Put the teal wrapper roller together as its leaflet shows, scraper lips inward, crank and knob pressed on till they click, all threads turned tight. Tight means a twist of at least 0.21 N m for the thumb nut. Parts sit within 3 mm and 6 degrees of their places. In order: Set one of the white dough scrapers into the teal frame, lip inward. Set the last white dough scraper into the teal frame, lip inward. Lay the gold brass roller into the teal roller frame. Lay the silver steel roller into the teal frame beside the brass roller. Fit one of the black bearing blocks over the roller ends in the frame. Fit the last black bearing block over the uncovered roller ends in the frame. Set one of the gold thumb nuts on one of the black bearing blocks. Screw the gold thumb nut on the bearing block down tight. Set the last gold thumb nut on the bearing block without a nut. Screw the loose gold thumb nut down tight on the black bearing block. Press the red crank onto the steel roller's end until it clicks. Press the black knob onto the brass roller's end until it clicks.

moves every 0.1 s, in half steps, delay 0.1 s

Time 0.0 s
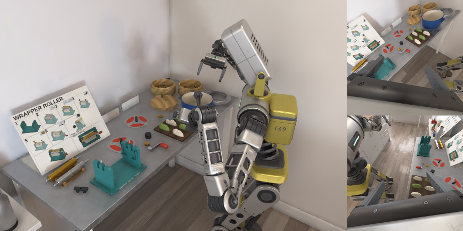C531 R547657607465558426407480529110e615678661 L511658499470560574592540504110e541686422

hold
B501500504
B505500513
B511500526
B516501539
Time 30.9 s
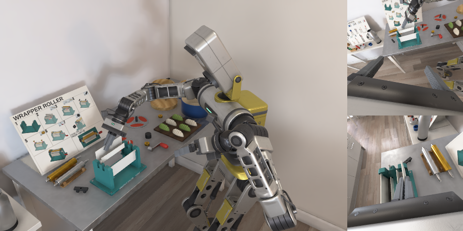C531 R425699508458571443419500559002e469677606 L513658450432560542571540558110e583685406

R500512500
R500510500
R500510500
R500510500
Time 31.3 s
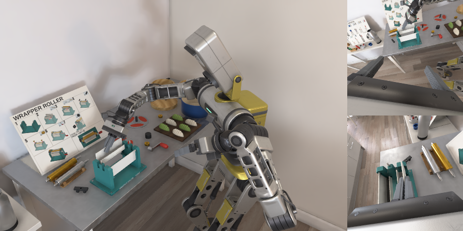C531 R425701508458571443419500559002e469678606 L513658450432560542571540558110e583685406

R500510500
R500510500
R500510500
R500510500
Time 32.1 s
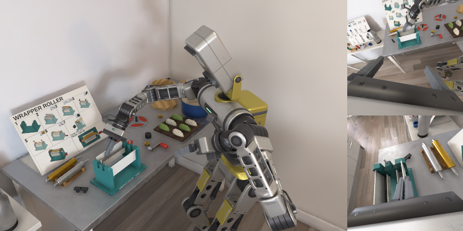C531 R425706508458571443419500559002e470680606 L513658450432560542571540558110e583685406

R500510500
R500510500
R500512500
R502512500
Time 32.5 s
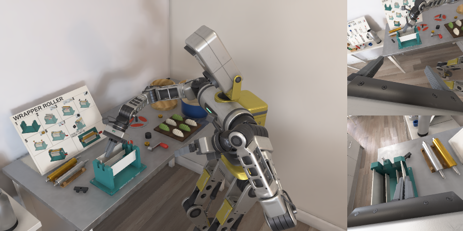C531 R424708508458571443419500559002e471681607 L513658450432560542571540558110e583685406

R502508500
hold
hold
R500500500500500500512
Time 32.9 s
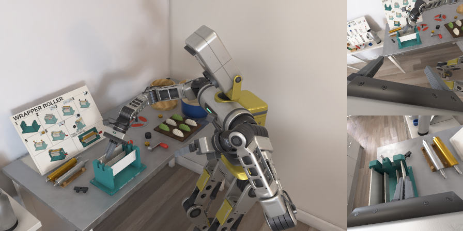C531 R425710508458570443419500559002e471682607 L513658450432560542571540558110e583685406

hold
hold
hold
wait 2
R508484510
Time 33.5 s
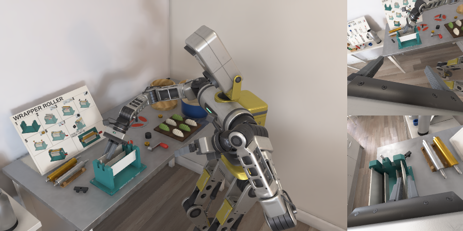C531 R425710508458571443419500559014e471682607 L513658450432560542571540558110e583685406

R515464523
R519454527
R517452529
R510450541
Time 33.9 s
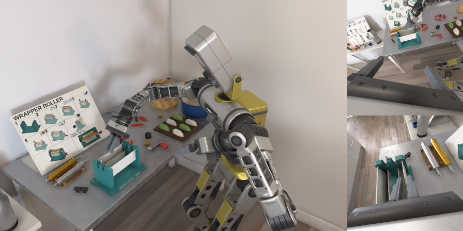C531 R428701513458570443419500559014e472678612 L513658449432560542571540558110e583685406

R501446556
R487450569
R470456577
R460460580502500500500
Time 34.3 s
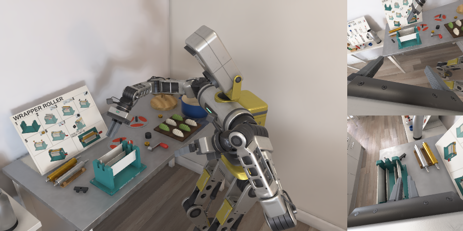C531 R426690528458570443419500559014e477672623 L513658450432560542571540558110e583686406

R458464580
R462468574e524474535
R467470565
R476476549
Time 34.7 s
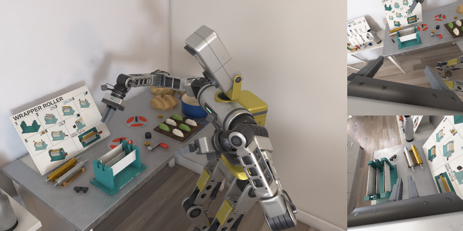C531 R418682544458571443419499559014e482667630 L513658450432560542571540558110e583686406

R485484531
R493492516
hold
hold
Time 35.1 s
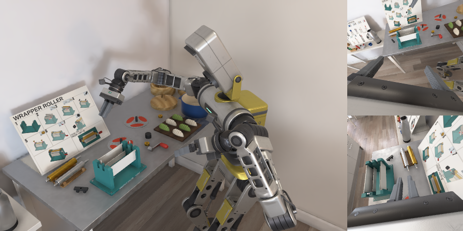C531 R416680549458571443419499559014e483666631 L513658450432560542571540558110e583686406

hold
B500500503
B500500513
B500500528
R500500496 B500500542
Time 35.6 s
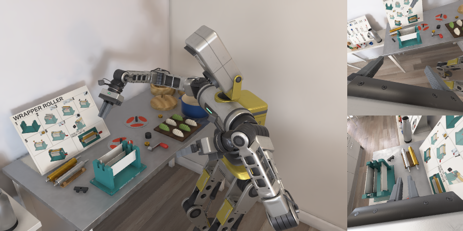C531 R415680542460571442417499556014e479666628 L516658447430560539569540561110e588685407

L502500498 B500500553
R500500498 B500500562
B500500568
R500500498 B500500571
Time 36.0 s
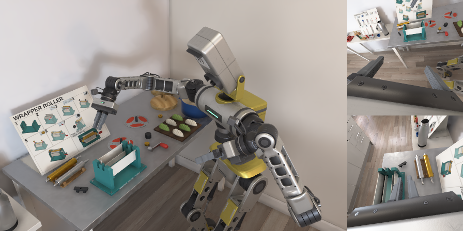C531 R416680514472571435408499540014e463666610 L533658439424560526556540572110e611686413

B500500571
B500500567
B500500561
B500500552
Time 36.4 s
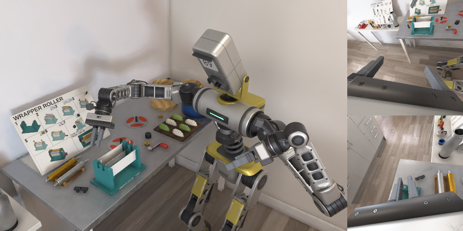C531 R423680483486571431402499520014e449666586 L552658434421560509540540582110e634686424

R500500502 B500500540
B500500526
B500500512
R498500504 L498500500 B504500503
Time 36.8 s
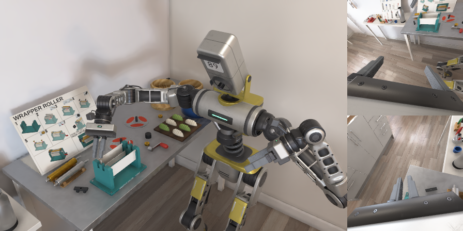C531 R428680471492571430401499511014e444666576 L561658433420560502533540586110e643686431

B513500502
B524500506
B535500509
B545501512
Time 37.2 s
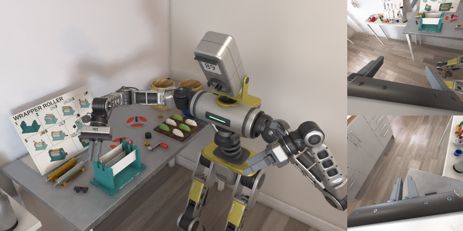C531 R422680462493571430400499510014e438666567 L556658426420560501531540586110e639686425

B552501514
B558501515
B562501516
B565501517
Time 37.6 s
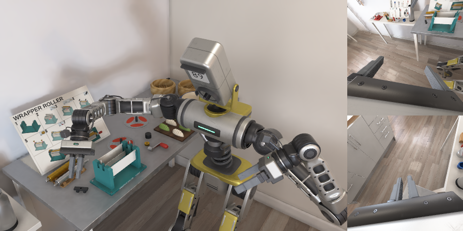C531 R410680436496571430400499505014e421666541 L545658406420560497527540587110e628686408

B566501518
B564501517
B561501516
L500500502 B556501515
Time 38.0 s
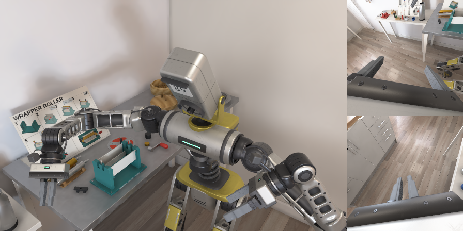C531 R397680405500571430400499500014e402666511 L534658383421560493523540589110e616686389

B549500513
B541500511
B532500508
B522501506
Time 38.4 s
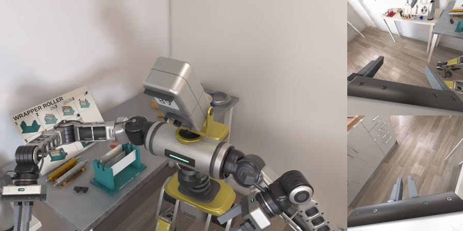C531 R390680384502571430400499496014e391666491 L527658367421560491520540590110e609686377

B511500503
B502500499
B499500493
B499500487
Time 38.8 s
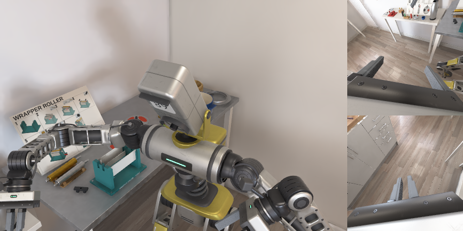C531 R388680383502571430400499497014e390666489 L526658365421560491520540589110e608686374

B500500481
B500500474
B500500468
R498500502 B500500462
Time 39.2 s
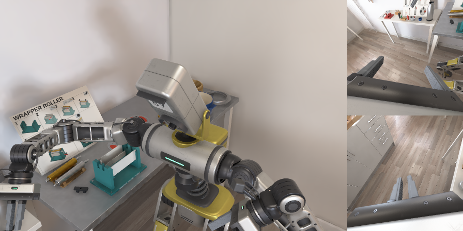C531 R383680393497571430400499504014e392666499 L518658365420560497527540588110e601686368

L498500500 B500500457
B500500451
B500500446
B500500441
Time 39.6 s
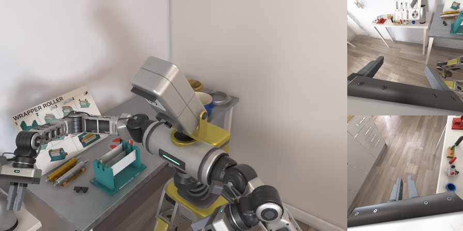C531 R374680414486571431402499519014e399666517 L504658366421560509540540583110e586685356

R500500502 B500500437
B499500433
B499500429
B499500426
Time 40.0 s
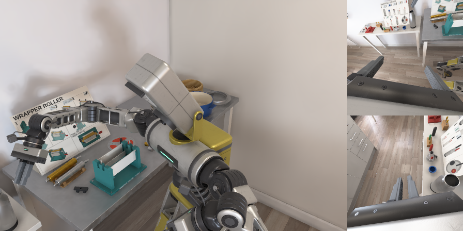C531 R367680445472571435408499539014e413666541 L484658371424560525556540573110e563685345

B500500423
B500500421
B499500419
B499500417
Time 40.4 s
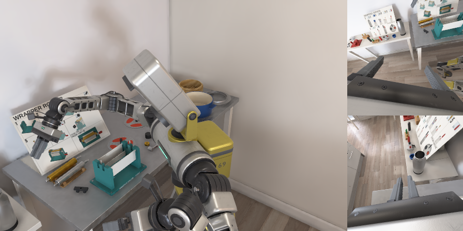C531 R367680482458571444420499560014e435666564 L463658382433560542572540557110e533685337

B499500416
B500500417
B500500417
B499500417
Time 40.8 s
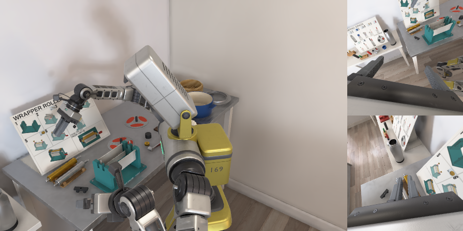C531 R377680520444571456438499578014e464666582 L444658398446560558584540537110e501685338

B499500418
B499500421
B499500423
L500500500 B500500425
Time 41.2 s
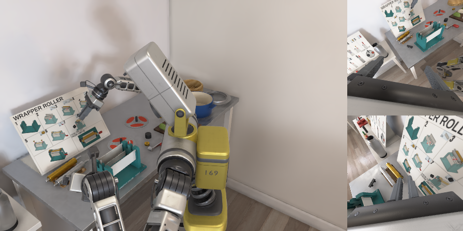C531 R396680553436571471459499591014e495666591 L431658419462560570590540515110e471685346

B500500428
B499500432
B499500436
B500500440
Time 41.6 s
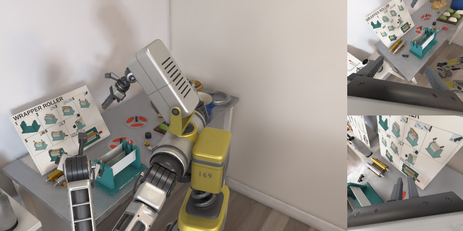C531 R418680576431571486479499598014e523666593 L424658438477560576592540496110e448685358

B500500445
B499500450
B499500455
B500501460
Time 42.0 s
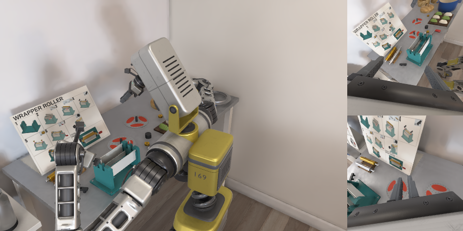C531 R438680591429571497495499600014e544666591 L422658453489560579590540481110e432685371

R498500500 B500501466
R496500498 L498500498 B500500473
B500499479
B500500485
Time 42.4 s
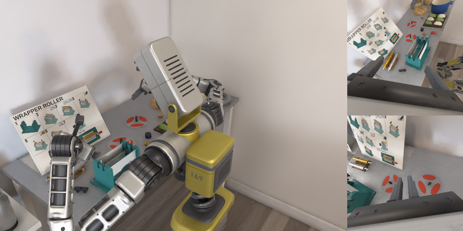C531 R449680597430571503504499600014e555666588 L421658462496560580588540474110e424685379

R498500500 B500500492
L500500498
hold
hold
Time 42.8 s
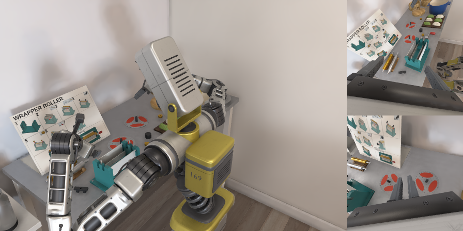C531 R450680598430571504505499600014e556666588 L421658463498560580587540472110e423685380

L485514515494504496460
L470528533488508489460
L460536544487512487460
L456538546487512487472e471470521
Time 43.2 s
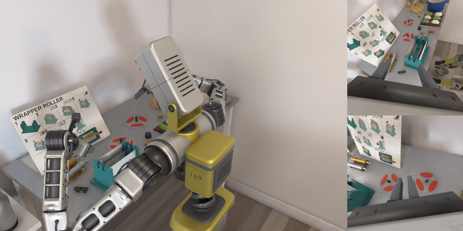C531 R450680598430571504505499600014e556666588 L416663469506566575588532465052e422679378

L450542550485510487500e453500562
L447546558483512487500e448506580
L445548559481512487500e454508582
L445548557480512489500
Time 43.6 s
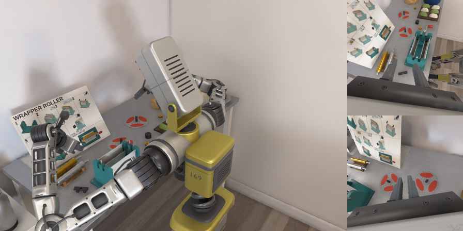C531 R450680598430571504505499600014e556666588 L404673481520574565587518453042e412679394

L445550557480512491500
L445552557478512493500
L445554557478510495500
L445554555478508497500e480478579
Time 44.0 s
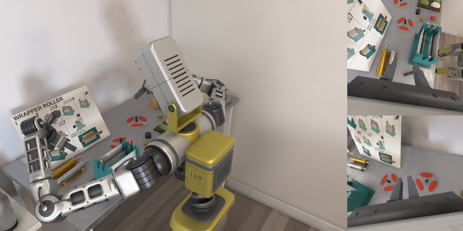C531 R450680598430571504505499600014e556666588 L393684494530582550583504444042e405680414

L444560551476506501500e485468569
L442564547476502505500e489470572
L444568543477498511500
L444574539479496515500
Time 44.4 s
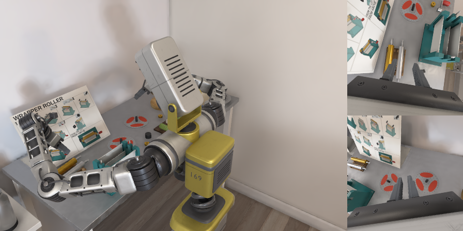C531 R450680598430571504505499600014e556666588 L381698505528590533581496442042e403674431

L450576532481492517500
L461574524485490517500
L475560517489490514500
L488544509494492510500
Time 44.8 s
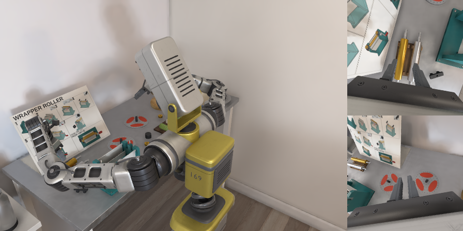C531 R450680598430571504505499600014e556666588 L372713510516596523585498447042e404674440

L494528504
hold
hold
hold
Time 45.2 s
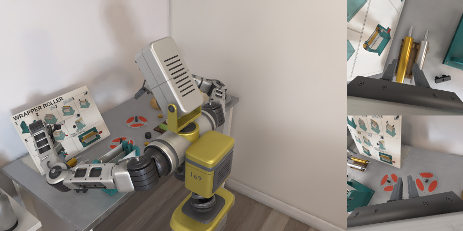C531 R450680598430571504505499600014e556666588 L372717511514597522586500448042e405676440

hold
L500520502
L500540504
L502546504
L502540504
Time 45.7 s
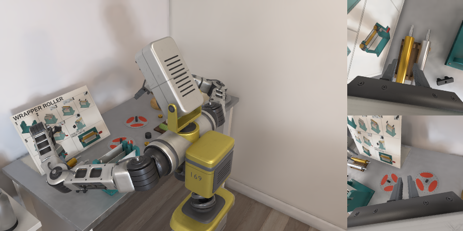C531 R450680598430571504505499600014e556666588 L372722511514597522586500448042e406678441

L502534502
L502526502
L502514502
hold
